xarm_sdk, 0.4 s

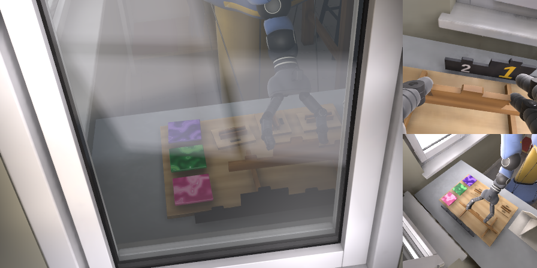R 811 -708 131, 63 -43 -65, -49 -87 9, 114, tips 0 -65 180, 15 74 178, -15 69 179. Base. Camera 1499 -1491 957, -65 46 -61, 63 77 -9
arm.set_servo_cartesian([811.1, -707.7, 130.7, 171.6, -49.3, -23.1])
arm.set_gripper_position(634)
arm.move_thumb(0.0, -64.6, 179.9)
arm.move_index(15.2, 74.0, 178.1)
arm.move_middle(-15.2, 68.9, 179.4)
base.move(0.0, 0.0, 0.0)

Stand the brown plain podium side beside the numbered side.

arm.set_servo_cartesian([815.6, -717.3, 137.2, 171.6, -49.4, -23.1])
arm.set_gripper_position(550)
arm.move_thumb(0.0, -59.9, 180.4)
arm.move_index(15.2, 74.3, 178.0)
arm.move_middle(-15.2, 62.3, 180.2)
